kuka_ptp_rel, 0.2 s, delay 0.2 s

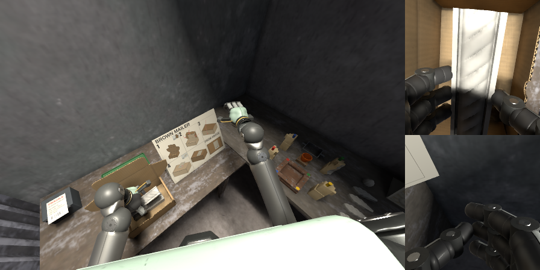R joints 2 11 -6 127 4 -53 9, 637 -236 384, 97 0 -25, 25 0 97, 0, tips 0 -8 145, 23 2 146, 0 6 148, -23 2 146. L joints -21 10 -10 134 32 -103 12, 351 230 129, 18 -7 -98, -86 -49 -12, 38, tips 0 28 144, 23 -28 146, 0 -28 146, -23 -28 146. Torso joints 921. Base. Camera 130 -13 795, 65 -11 -75, -17 -99 0

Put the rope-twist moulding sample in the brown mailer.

R: PTP_REL {A1 0.04, A2 -0.01, A3 -0.01, A4 -0.06, A5 0.00, A6 0.00, A7 0.00}
L: PTP_REL {A1 0.66, A2 0.51, A3 -0.55, A4 -1.37, A5 -0.41, A6 -0.22, A7 0.94}
L: GRIP(23.3)
